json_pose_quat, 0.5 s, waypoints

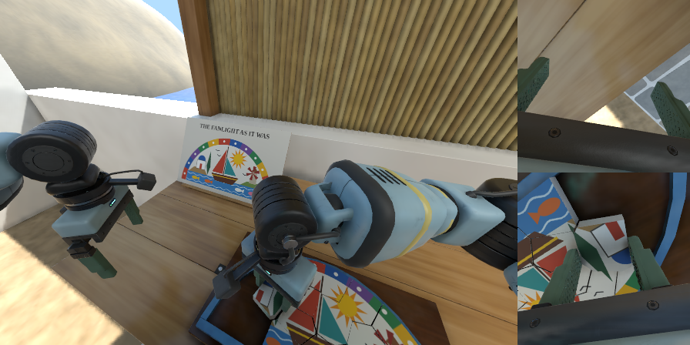R 380 -11 60, -1 0 -100, 61 79 0, 51. L 427 298 111, 0 0 -100, -97 -22 0, 110. Base. Camera 229 6 426, 83 6 -55, 7 -100 0
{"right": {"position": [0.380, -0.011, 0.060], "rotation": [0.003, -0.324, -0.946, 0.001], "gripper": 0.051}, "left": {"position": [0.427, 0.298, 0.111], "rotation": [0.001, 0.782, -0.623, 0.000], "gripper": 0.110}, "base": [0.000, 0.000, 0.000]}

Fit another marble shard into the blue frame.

{"right": {"position": [0.380, -0.014, 0.048], "gripper": 0.027}, "left": {"position": [0.426, 0.298, 0.111]}}
